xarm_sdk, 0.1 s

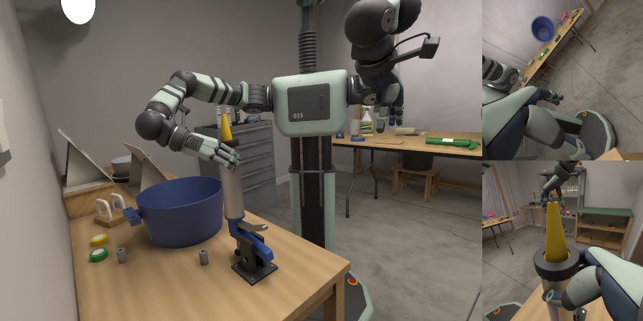R 489 -197 293, -67 37 -64, 49 87 -1, 45, tips 13 13 105, 17 71 105, 3 72 105, -11 69 102. L 504 160 359, -1 -1 -100, 87 -49 -1, 81, tips 13 11 103, 20 -89 104, 5 -89 105, -8 -34 56. Base. Camera 1052 17 433, -92 -29 -24, -28 96 -10
right.set_servo_cartesian([488.9, -197.2, 292.8, -179.4, -50.1, 150.0])
right.set_gripper_position(476)
right.move_thumb(13.3, 13.5, 104.5)
right.move_index(17.5, 70.6, 105.3)
right.move_middle(2.7, 71.9, 105.0)
right.move_ring(-11.3, 68.9, 101.6)
left.set_servo_cartesian([503.7, 159.5, 359.2, -179.7, 0.7, 60.7])
left.set_gripper_position(850)
left.move_thumb(12.6, 10.6, 103.2)
left.move_index(19.7, -88.9, 104.3)
left.move_middle(5.5, -89.5, 105.3)
left.move_ring(-8.4, -33.5, 55.9)
base.move(0.0, 0.0, 0.0)

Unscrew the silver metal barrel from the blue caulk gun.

right.set_servo_cartesian([488.2, -196.6, 292.7, -179.7, -50.6, 165.2])
right.set_gripper_position(321)
right.move_thumb(14.4, 48.5, 92.5)
right.move_index(17.0, 50.5, 102.4)
right.move_middle(3.4, 60.0, 103.2)
right.move_ring(-10.1, 64.6, 101.3)
left.set_servo_cartesian([503.2, 159.5, 359.3, -179.7, 0.7, 60.8])
left.move_thumb(12.6, 10.3, 103.3)
left.move_index(19.7, -89.0, 104.3)
left.move_middle(5.6, -89.5, 105.3)
left.move_ring(-8.3, -33.4, 56.4)
base.move(-0.1, -0.1, 0.0)
